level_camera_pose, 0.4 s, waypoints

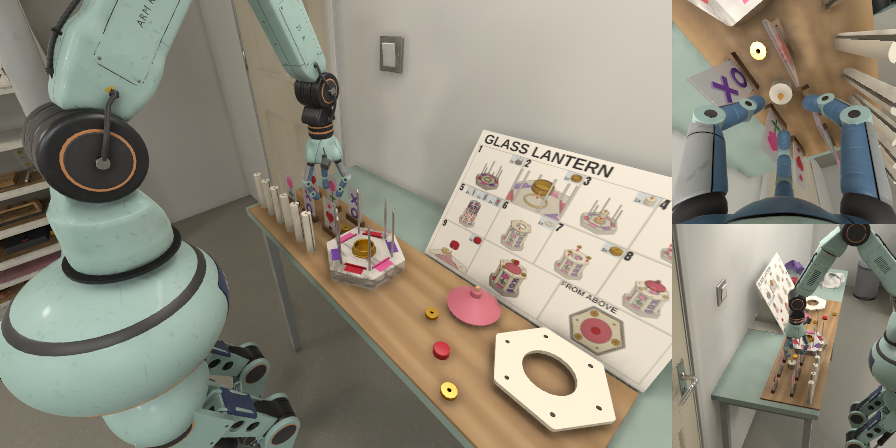R -55 407 731, 0 100 0, -92 0 40, 50, tips 0 -33 147, 29 17 147, -29 17 146. Base. Camera 513, -4 58 81, 100 7 0
R486602433500600500408500540050t500500500i500500500m500500500 B500500500

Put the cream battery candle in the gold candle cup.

R487614433500600501409500540051
